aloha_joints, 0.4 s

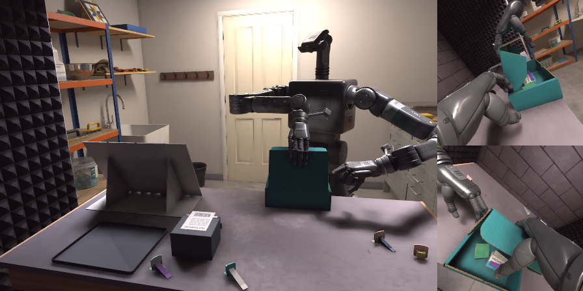R joints 88 6 -89 102 49 -76 72, 423 139 1073, 6 3 -100, 87 48 7, 96, tips 16 -12 123, 21 99 126, 4 106 125, -13 107 122, -28 105 102. L joints 5 64 -11 101 121 -53 -56, 404 283 992, 9 -49 -87, -56 70 -45, 57, tips 15 -11 124, 24 -83 125, 6 -83 125, -10 -40 66, -21 -40 59. Torso joints 386. Base. Camera 1439 664 1414, -70 -67 -24, -68 73 -4
[0.082, 1.115, -0.185, 1.767, 2.113, -0.925, -0.973, 0.60, 0.015, -0.011, 0.124, 0.024, -0.083, 0.125, 0.006, -0.083, 0.125, -0.010, -0.040, 0.066, -0.021, -0.040, 0.059, 1.539, 0.101, -1.558, 1.781, 0.863, -1.329, 1.255, 1.00, 0.016, -0.012, 0.123, 0.021, 0.099, 0.126, 0.004, 0.106, 0.125, -0.013, 0.107, 0.122, -0.028, 0.105, 0.102, 0.386, 0.000, 0.000, 0.000]

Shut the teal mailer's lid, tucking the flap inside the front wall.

[0.082, 1.115, -0.185, 1.767, 2.113, -0.925, -0.973, 0.60, 0.015, -0.011, 0.124, 0.025, -0.083, 0.125, 0.006, -0.083, 0.125, -0.010, -0.040, 0.066, -0.021, -0.040, 0.059, 1.539, 0.101, -1.558, 1.781, 0.863, -1.329, 1.255, 1.00, 0.016, -0.012, 0.123, 0.021, 0.096, 0.126, 0.004, 0.106, 0.125, -0.013, 0.107, 0.121, -0.028, 0.104, 0.102, 0.386, 0.000, 0.000, 0.000]
